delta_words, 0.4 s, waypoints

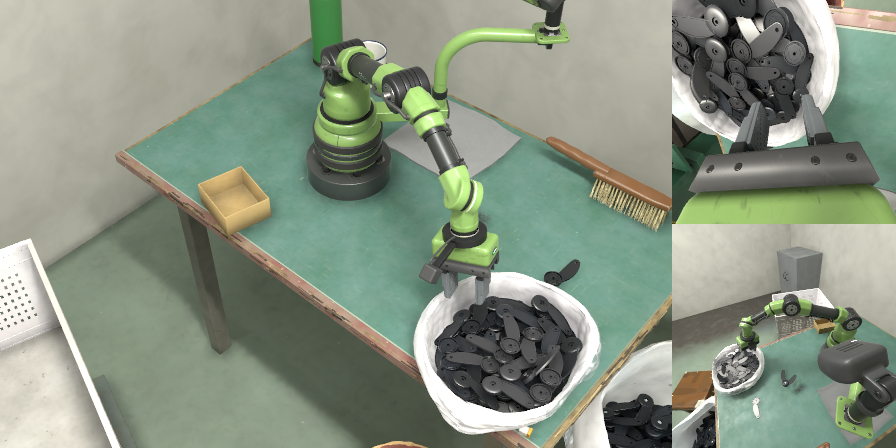R 175 1040 868, 8 97 -23, -88 17 43, 43. Camera 1165, -3 71 70, 100 4 0

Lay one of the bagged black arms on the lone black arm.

R right 5 down 30 near 19 tipnear 4 ccw 15 tipleft 3
